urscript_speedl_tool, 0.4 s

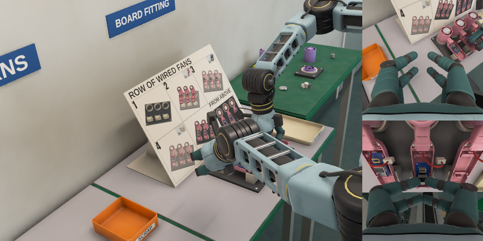R 199 697 986, 14 99 -10, 59 0 81, 6, tips 19 -11 108, 19 11 109, -19 5 107, -19 -6 107. L 24 589 806, -24 71 66, 94 0 34, 18, tips 19 17 131, 19 -17 131, -19 -17 131, -19 17 131. Base. Camera 752, -4 50 86, 100 8 0

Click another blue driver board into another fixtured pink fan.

speedl(in_tool([0.003, 0.001, 0.003, 0.00, 0.00, 0.00]), a=5) # right
rq_move(255) # right
set_thumb([0.000, -0.009, 0.007]) # right
set_index([0.000, 0.010, 0.008]) # right
set_middle([0.000, 0.012, 0.010]) # right
set_ring([0.000, -0.012, 0.010]) # right
speedl(in_tool([0.000, 0.000, 0.000, 0.00, 0.00, 0.00]), a=5) # left
rq_move(213) # left
set_thumb([0.000, 0.000, 0.000]) # left
set_index([0.000, 0.000, 0.000]) # left
set_middle([0.000, 0.000, 0.000]) # left
set_ring([0.000, 0.000, 0.000]) # left
set_base([0.000, 0.000, 0.000])
